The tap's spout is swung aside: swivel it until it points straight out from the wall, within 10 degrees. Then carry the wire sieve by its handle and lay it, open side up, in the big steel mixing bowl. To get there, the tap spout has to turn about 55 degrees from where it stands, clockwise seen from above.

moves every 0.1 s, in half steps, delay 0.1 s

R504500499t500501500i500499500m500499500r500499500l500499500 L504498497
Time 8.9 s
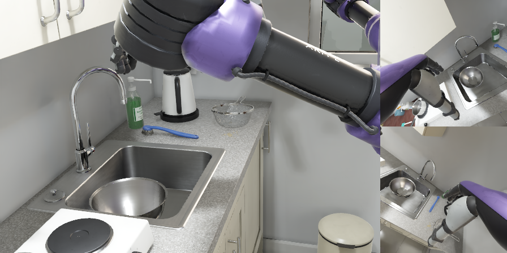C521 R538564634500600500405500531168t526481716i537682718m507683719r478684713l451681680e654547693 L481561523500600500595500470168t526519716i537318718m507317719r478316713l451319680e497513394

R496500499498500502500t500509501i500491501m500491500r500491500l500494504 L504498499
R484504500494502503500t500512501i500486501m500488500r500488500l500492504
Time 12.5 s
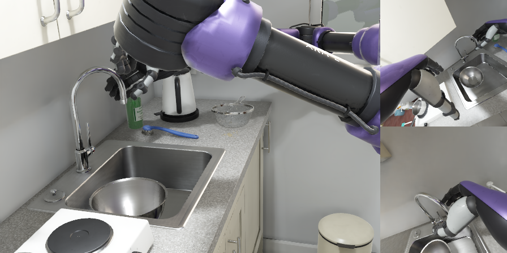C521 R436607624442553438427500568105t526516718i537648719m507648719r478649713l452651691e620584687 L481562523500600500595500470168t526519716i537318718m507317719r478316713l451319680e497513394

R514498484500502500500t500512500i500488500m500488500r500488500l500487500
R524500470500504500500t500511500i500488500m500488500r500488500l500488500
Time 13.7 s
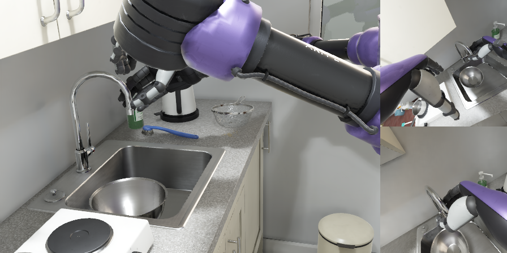C521 R446607588428553455446499584053t527548715i537626718m507630718r478630713l452634691e601593677 L481561523500600500595500470168t526519716i537318718m507317719r478316713l451319680e497513394

R490500435500508498500i500508501
R489498455500506500500i500501500r500501500
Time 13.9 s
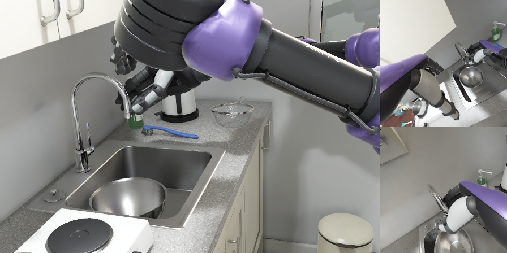C521 R445607582426553458450500587071t526535718i537632720m507631720r478631713l452634691e594594672 L481562523500600500595500470168t526519716i537318718m507317719r478316713l451319680e497513394

R494498471500504500500m500499500
R498498486i500498500
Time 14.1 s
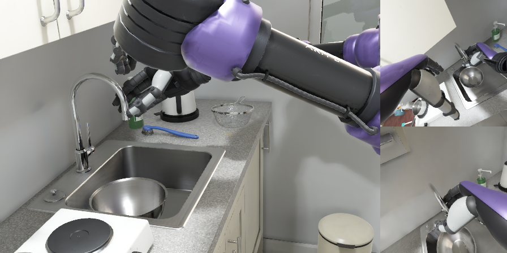C521 R444607579425553460452499588071t526534718i537631720m507631720r478631713l452634691e590595669 L481562523500600500595500470168t526519716i537318718m507317719r478316713l451319680e497513394

Rm500498500
hold
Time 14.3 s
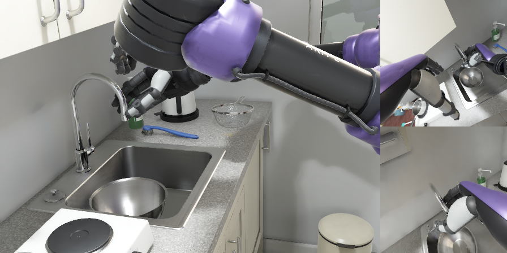C521 R444607578425553460452500588071t526534718i537630720m507631720r478631713l452634691e589595669 L481561523500600500595500470168t526519716i537318718m507317719r478316713l451319680e497513394

hold
R511492504500498498500
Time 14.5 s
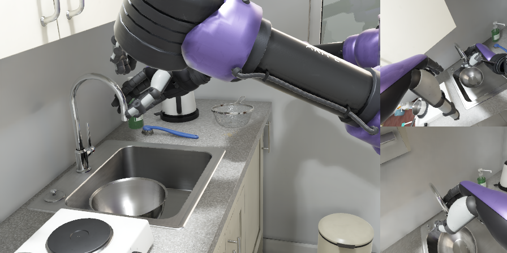C521 R444607578426553459452500588070t526534718i537630720m507630720r478631713l452634691e589595669 L481561523500600500595500470168t526519716i537318718m507317719r478316713l451319680e497513394

R518484513502498498500
R533468529504496497500e523476521
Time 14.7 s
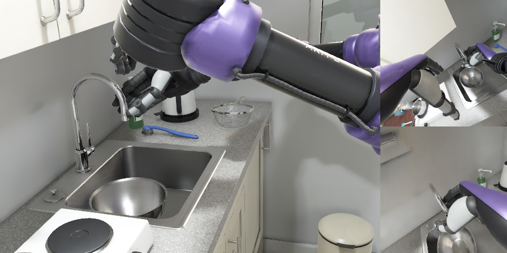C521 R445606580426554459451500587070t526534718i537630720m507630720r478631713l452634691e591594671 L481562523500600500595500470168t526519716i537318718m507317719r478316713l451319680e497513394

R545460544505494495500e539466533
R555456558509492493500m500501500e557462544
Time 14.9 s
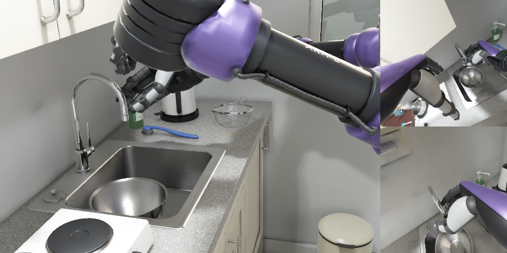C521 R450602584428555459450499586070t526533718i537630720m507630720r478631713l452634691e596590675 L481561523500600500595500470168t526519716i537318718m507317719r478316713l451319680e497513394

R563462567511490490500t500505500i500495500m500495500r500496500l500496500e570464546
R564476575511490490500t500511500i500489500m500494500r500489500l500489500e582468548
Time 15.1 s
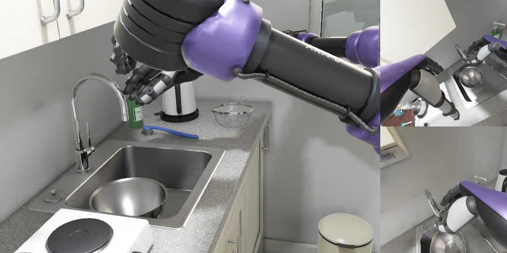C521 R457599591431559459447497585068t526534718i537629720m507629720r478630713l452633691e604585680 L481562523500600500595500470168t526519716i537318718m507317719r478316713l451319680e497513394

R563490582513488490500t500505500i500494500m500494500l500495500e587474544
R562508588512488488500t500504500i500494500m500494500r500495500l500495500e593482541
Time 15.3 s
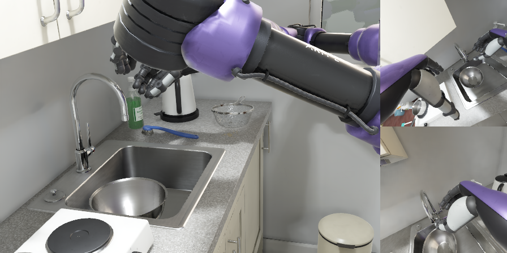C521 R463598600435564459444495582055t527542718i537622720m507624720r478622713l452626691e615582686 L481562523500600500595500469168t526519716i537318718m507317719r478316713l451319680e497513394

R560514590512488488500t500502499m500498499r500498500l500498500e594484536
R562520590514488488500t501512498i500493499m500497499e594484531
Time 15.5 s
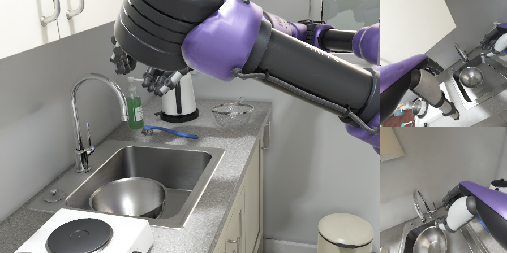C521 R470600609439568459440494579052t527542718i537620720m507621719r478621713l452625691e627579690 L481562523500600500595500470168t526519716i537318718m507317719r478316713l451319680e497513394

R562518590514488488500t500502500i500498500
R560518590514488488500t500508499i500495499m500496500l500499500
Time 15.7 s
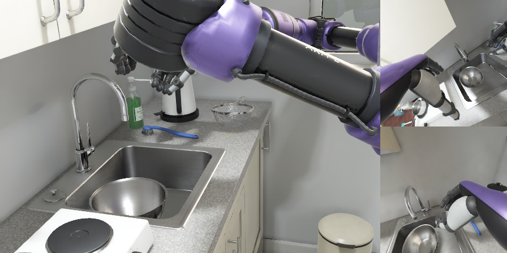C521 R477602619444573460435492576043t527549717i537616719m507620719r478620713l452624691e638577693 L481561523500600500595500470168t526519716i537318718m507317719r478316713l451319680e497513394

R560520590514488488500t499496501i500503500m500499500
R560520590514490488500
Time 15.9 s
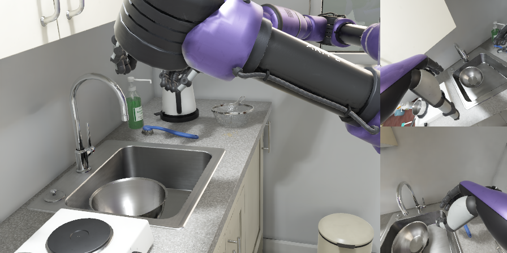C521 R483605629450577462431491572041t527549717i537615719m507618719r478620713l452624691e649576695 L481561523500600500595500470168t526519716i537318718m507317719r478316713l451319680e497513394

R562518588514490488500
R561518586514490488500
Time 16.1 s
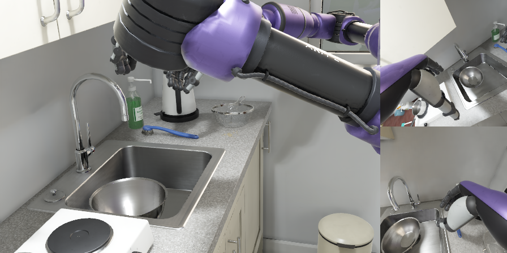C521 R490608638455581464428490568047t526545718i537619719m507619719r478620713l452624691e659574695 L481562523500600500595500470168t526519716i537318718m507317719r478316713l451319680e497513394

R560520588514490488500
R560522588514490488500
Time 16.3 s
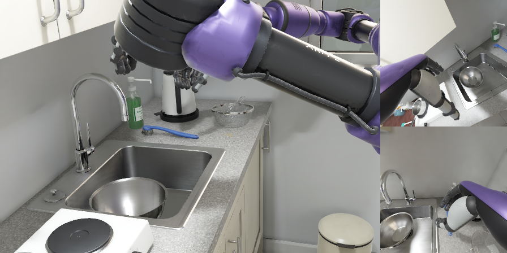C521 R497611648460585466424490564048t526545718i537619719m507619719r478620713l452624691e668573695 L481561523500600500595500470168t526519716i537318718m507317719r478316713l451319680e497513394

R560522588514490488500
R559520586514490488500
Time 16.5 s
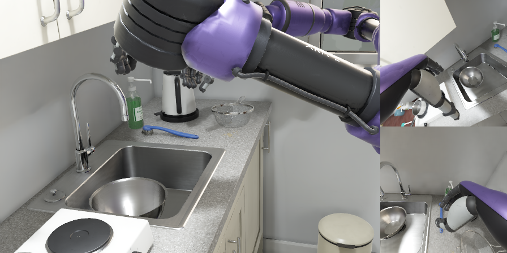C521 R503614657465589469421490560048t526545718i537619719m507619719r478620713l452624691e676572695 L481562523500600500595500470168t526519716i537318718m507317719r478316713l451319680e497513394

R559520586514492488500
R559520586513492490500
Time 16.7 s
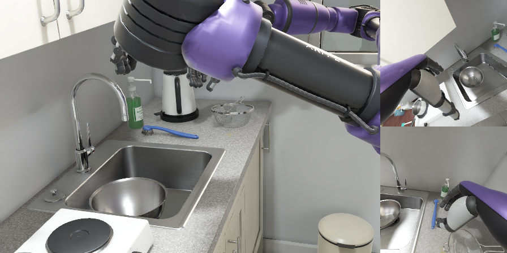C521 R510616667471592472418491556048t526545718i537619719m507619719r478620713l452624691e682571694 L481561523500600500595500470168t526519716i537318718m507317719r478316713l451319680e497513394

R559520586513490490500
R561520586514490488500
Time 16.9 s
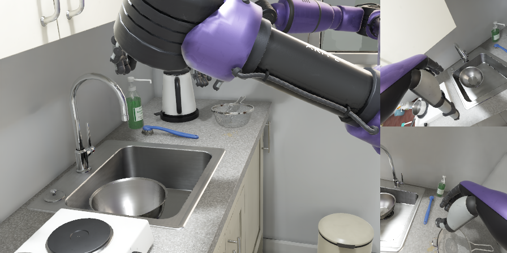C521 R516619677475594475415491552048t526545718i537619719m507619719r478620713l452624691e688570693 L481562523500600500595500470168t526519716i537318718m507317719r478316713l451319680e497513394

R561520586514492488500
R559522586515492490500
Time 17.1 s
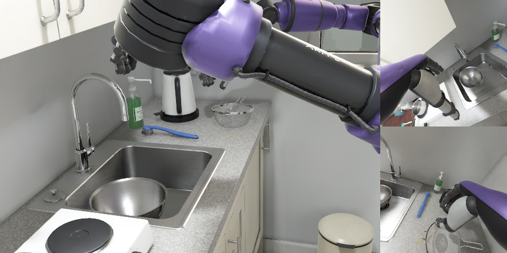C521 R523621686480596479413492548048t526545718i537619719m507619719r478620713l452624691e693568692 L481561523500600500595500470168t526519716i537318718m507317719r478316713l451319680e497513394

R559522586515490490500
R561522586514492488500
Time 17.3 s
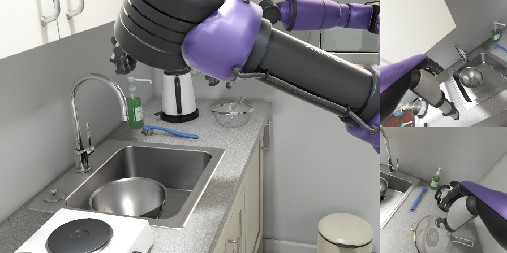C521 R530624696484597483410493544048t526545718i537619719m507619719r478620713l452624691e697567691 L481561523500600500595500470168t526519716i537318718m507317719r478316713l451319680e497513394

R561522586514492488500
R559522586515492490500
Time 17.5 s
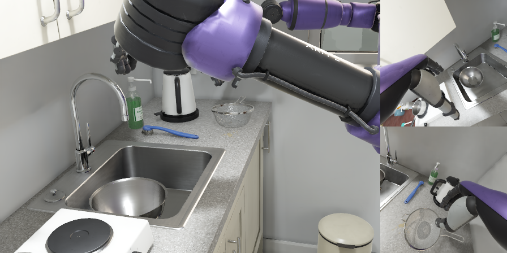C521 R536627705489599488408495540048t526545718i537619719m507619719r478620713l452624691e700566690 L481562523500600500595500470168t526519716i537318718m507317719r478316713l451319680e497513394

R559524582515490490500e487512506
R553532571513492490500e481514509
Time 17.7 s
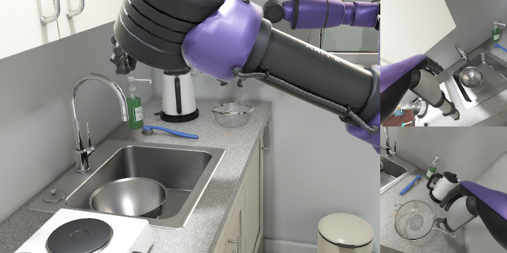C521 R543630715493599492407496536048t526545718i537619719m507619719r478620713l452624691e703566689 L481561523500600500595500470168t526519716i537318718m507317719r478316713l451319680e497513394

R541542557513494490500e475512510
R528546538511496492500e471508510
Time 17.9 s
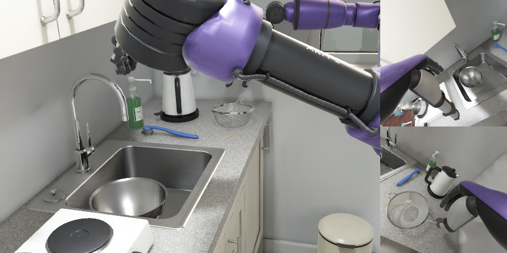C521 R547634722497600496405498533048t526545718i537619719m507619719r478620713l452624691e704567688 L481561523500600500595500470168t526519716i537318718m507317719r478316713l451319680e497513394

R517548522509496493500e467512511
R509540507
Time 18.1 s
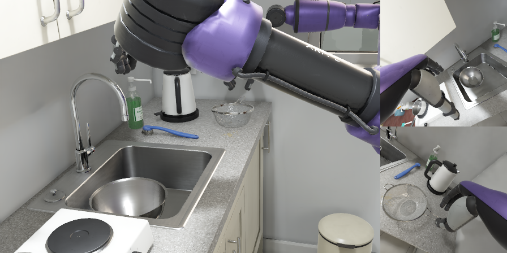C521 R550640725499600498405500531048t526545718i537619719m507619719r478620713l452624691e704567688 L481562523500600500595500470168t526519716i537318718m507317719r478316713l451319680e497513394

R502528500
R502512498
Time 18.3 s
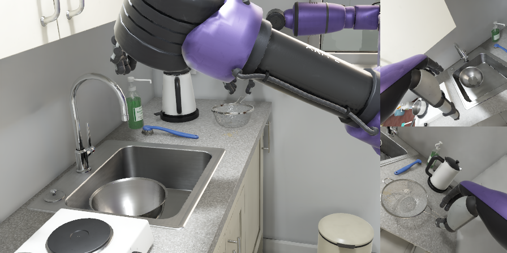C521 R550643725500600499405500531048t526545718i537619719m507619719r478620713l452624691e704567688 L481562523500600500595500470168t526519716i537318718m507317719r478316713l451319680e497513394

hold
hold
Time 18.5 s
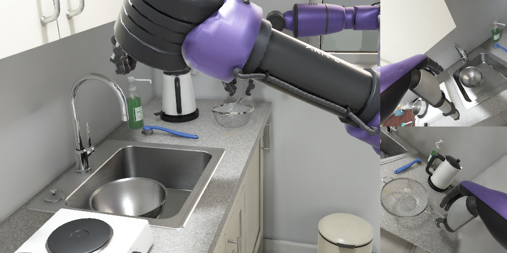C521 R550644725500600499405500531048t526545718i537619719m507619719r478620713l452624691e704567688 L481561523500600500595500470168t526519716i537318718m507317719r478316713l451319680e497513394

hold
hold
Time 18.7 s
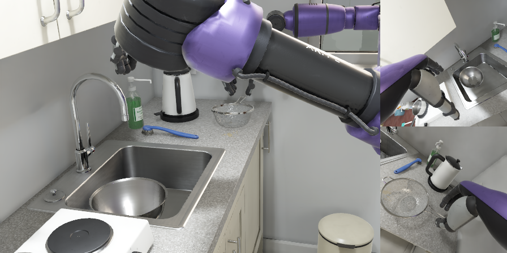C521 R550644725500600500405500531048t526545718i537619719m507619719r478620713l452624691e704567688 L481561523500600500595500470168t526519716i537318718m507317719r478316713l451319680e497513394

hold
hold
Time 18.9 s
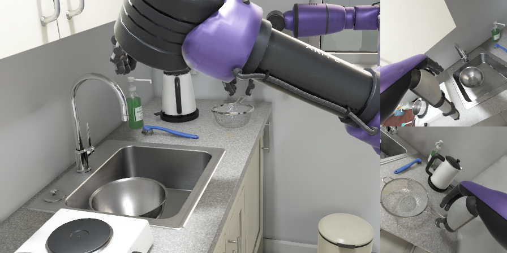C521 R550644725500600500405500531048t526545718i537619719m507619719r478620713l452624691e704567688 L481562523500600500595500470168t526519716i537318718m507317719r478316713l451319680e497513394

R502498502
hold
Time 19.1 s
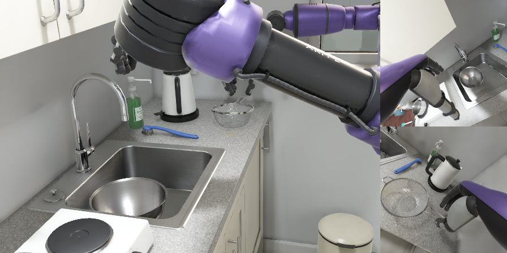C521 R550644725500600500405500531048t526545718i537619719m507619719r478620713l452624691e704567688 L481561523500600500595500470168t526519716i537318718m507317719r478316713l451319680e497513394

R502498500
hold
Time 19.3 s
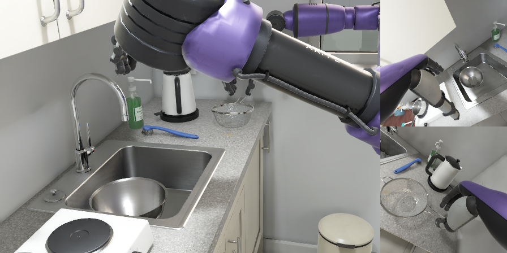C521 R550644725500600499405500531048t526545718i537619719m507619719r478620713l452624691e704567688 L481562523500600500595500470168t526519716i537318718m507317719r478316713l451319680e497513394

hold
R502502500
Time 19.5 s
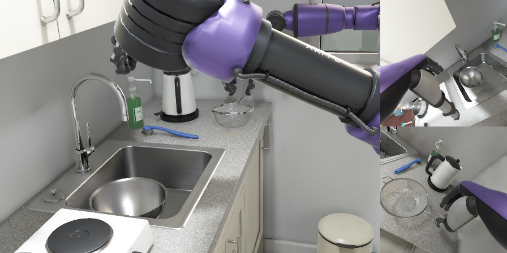C521 R550644725500600500405500531048t526545718i537619719m507619719r478620713l452624691e704567688 L481561523500600500595500470168t526519716i537318718m507317719r478316713l451319680e497513394

R502510500
R504522501
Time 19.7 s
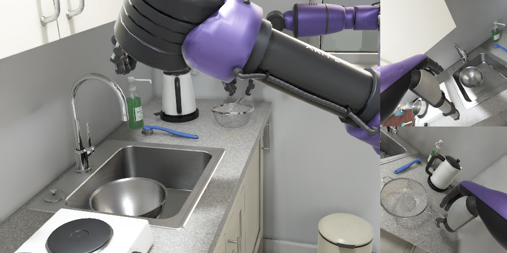C521 R550645725500600500405500531048t526545718i537619719m507619719r478620713l452624691e703567689 L481561523500600500595500470168t526519716i537318718m507317719r478316713l451319680e497513394

R504530501t500504500i500497500m500497500r500496500l500496500
R504534501i500496500
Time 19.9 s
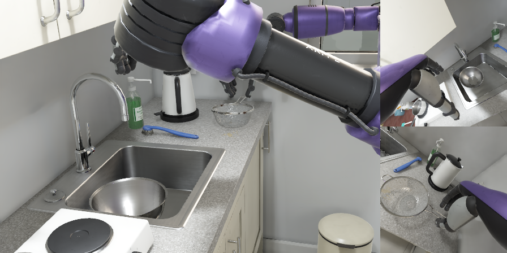C521 R550648725500600499405500531046t526546718i537619719m507618719r478619713l452623691e703567689 L481561523500600500595500470168t526519716i537318718m507317719r478316713l451319680e497513394

R504532499i500499500m500500501
R504524499t501511498i500496499m500498500
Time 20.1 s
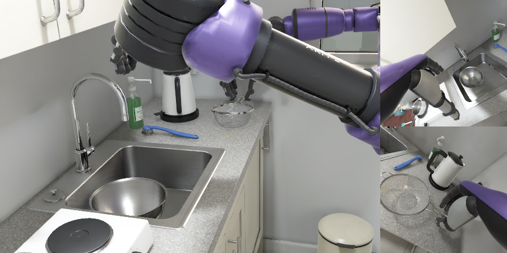C521 R550652725500600499405501531041t526549718i537616719m507617719r478616713l452620691e703567689 L481561523500600500595500470168t526519716i537318718m507317719r478316713l451319680e497513394

R504514499t500503499i500499500m500499500
Rt500508498i500495499m500497499
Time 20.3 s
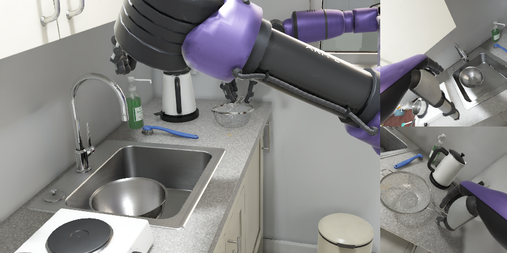C521 R550654726500600499405500531034t527555716i537614719m507616719r478616713l452620691e703567689 L481562523500600500595500470168t526519716i537318718m507317719r478316713l451319680e497513394

Rt499494501i500501501m500499500
R502498500
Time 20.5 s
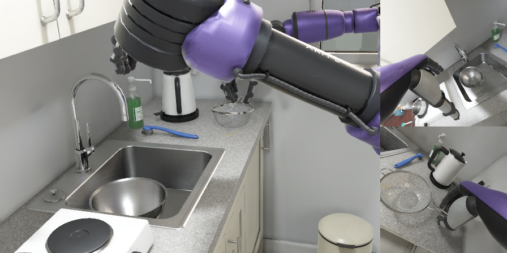C521 R550654725500600500405500531032t527555716i537613719m507615719r478616713l452620691e703567689 L481561523500600500595500470168t526519716i537318718m507317719r478316713l451319680e497513394

Rt500498502i500499501m500497501r500496500l500496500
Ri500495500m500496500r500495500l500495500
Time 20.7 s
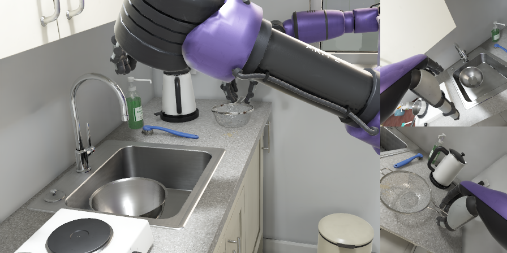C521 R550654726500600500405500531038t526550717i537614720m507614719r478615713l452619691e703567689 L481561523500600500595500470168t526519716i537318718m507317719r478316713l451319680e497513394

Rt500504500i500494500m500495500r500495500l500495500
Rt500505500i500494500m500495500r500495500l500495500
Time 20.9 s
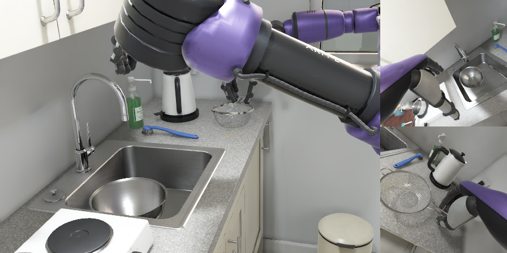C521 R550654726500600500405500531031t526553718i537610720m507611719r478611713l452615691e703567689 L481562523500600500595500470168t526519716i537318718m507317719r478316713l451319680e497513394

Rt500505500i500495500m500495500r500495500l500495500
Rt500504500i500494500m500495500r500495500l500495500
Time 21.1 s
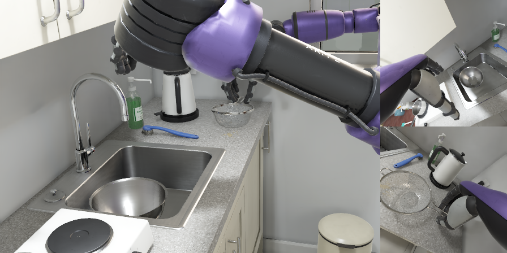C521 R550654726500600500405500531025t526556718i537607720m507607719r478608713l452612691e703567689 L481561523500600500595500470168t526519716i537318718m507317719r478316713l451319680e497513394

Rt500500499i500494500m500495500r500495500l500495500
Rt500507498i500497499m500499499r500495500l500494500
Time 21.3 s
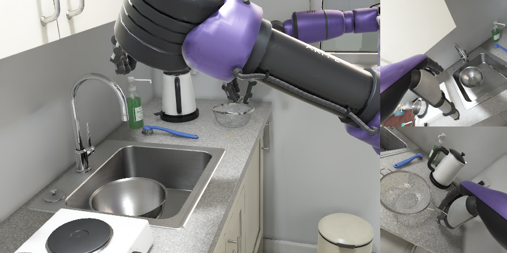C521 R550654726500600500405500531023t526555718i537604720m507605720r478605713l452609691e703567689 L481562523500600500595500470168t526519716i537318718m507317719r478316713l451319680e497513394

Rt502520494i499493497m500497498
Rt503532490i499487495m500495497
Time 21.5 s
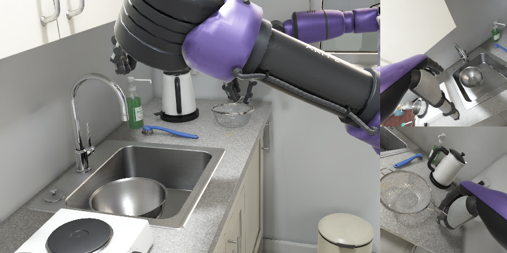C521 R550654726500600500405500531021t527557717i537605720m507605719r478603713l452605691e703567689 L481561523500600500595500470168t526519716i537318718m507317719r478316713l451319680e497513394

Rt503532489i499484494m500493497r500495498
Rt502530490i499481494m500492497
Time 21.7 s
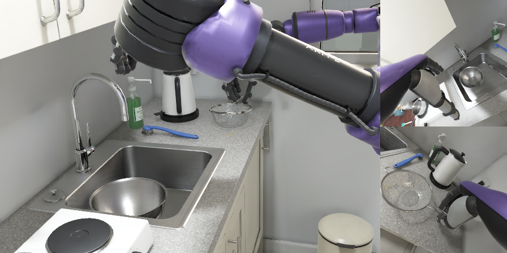C521 R550654726500600500405500531019t527560717i536606720m507605719r478602713l452604691e703567689 L481562523500600500595500470168t526519716i537318718m507317719r478316713l451319680e497513394

hold
Ri499481493
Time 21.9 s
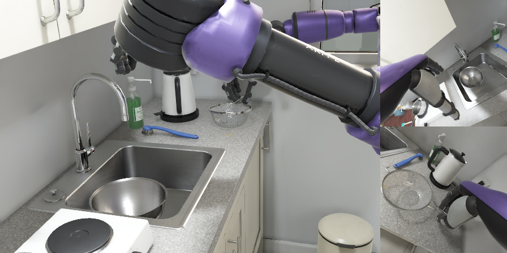C521 R550654726500600500405500531019t527560717i536606720m507605719r478601712l452604691e703567689 L481561523500600500595500470168t526519716i537318718m507317719r478316713l451319680e497513394

hold
R502496500
R502490500
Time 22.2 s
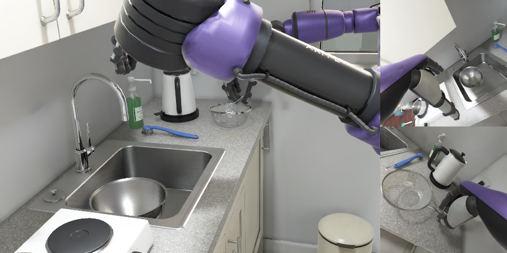C521 R550654726500600500405500531019t527560717i536606720m507605719r478601712l452604691e703567689 L481561523500600500595500470168t526519716i537318718m507317719r478316713l451319680e497513394

R502480500
R504466499
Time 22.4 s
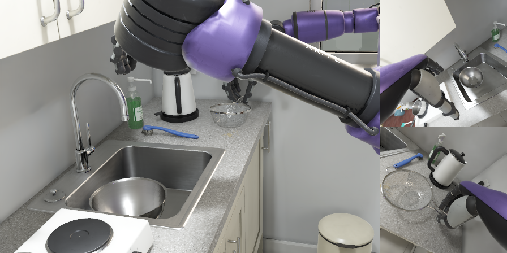C521 R550653726500600500405500531019t527560717i536606720m507605719r478601712l452604691e703567689 L481562523500600500595500470168t526519716i537318718m507317719r478316713l451319680e497513394

R504454497500500500500
R502446498
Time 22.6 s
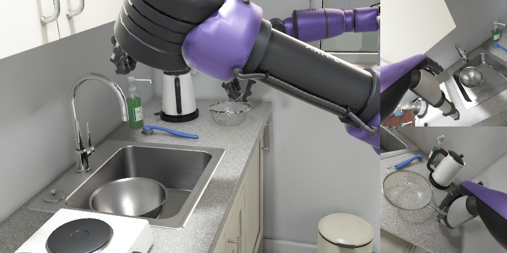C521 R550649726500600500405500531019t528560717i536606720m507604719r478601712l452604691e704567688 L481562523500600500595500470168t526519716i537318718m507317719r478316713l451319680e497513394

R502446500
R502458502t500530490
